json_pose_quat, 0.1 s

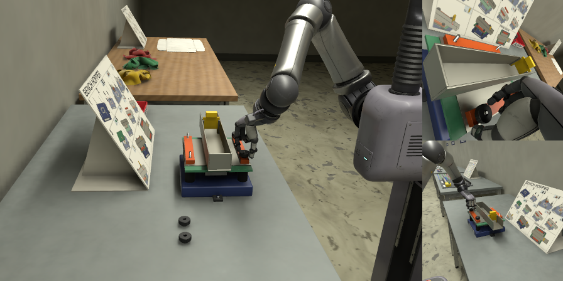R 413 -43 113, -1 0 -100, 46 -89 -1, 23, tips 12 15 104, 13 63 106, 5 37 61, -9 34 54. Base. Camera 617 876 522, -12 -92 -38, -99 11 4
{"arm": {"position": [0.413, -0.043, 0.113], "rotation": [0.003, -0.972, -0.237, 0.002], "gripper": 0.023, "thumb": [0.012, 0.015, 0.104], "index": [0.013, 0.063, 0.106], "middle": [0.005, 0.037, 0.061], "ring": [-0.009, 0.034, 0.054]}, "base": [0.000, 0.000, 0.000]}

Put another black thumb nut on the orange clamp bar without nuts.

{"arm": {"position": [0.414, -0.038, 0.142], "rotation": [0.001, -0.968, -0.249, -0.001], "index": [0.012, 0.063, 0.105], "ring": [-0.009, 0.034, 0.055]}}
